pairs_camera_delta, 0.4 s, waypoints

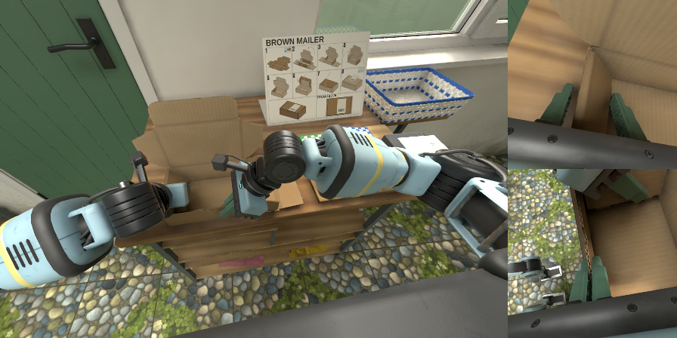R -68 98 469, -57 57 59, -16 -78 60, 3. L -207 56 522, -9 -4 100, 99 -12 8, 53. Base. Head -10 50. Camera 472, 0 -64 -77

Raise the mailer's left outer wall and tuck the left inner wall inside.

R: position x=+0 y=+0 z=+0 rotation rx=-0.3 ry=-0.1 rz=-0.2 grip=-2 | L: position x=-4 y=+1 z=+1 rotation rx=-0.4 ry=-0.4 rz=+0.0 grip=-40 | base forward=+0 left=+0 turn_left=+0.0 | head pan=+0.1 tilt=-0.2
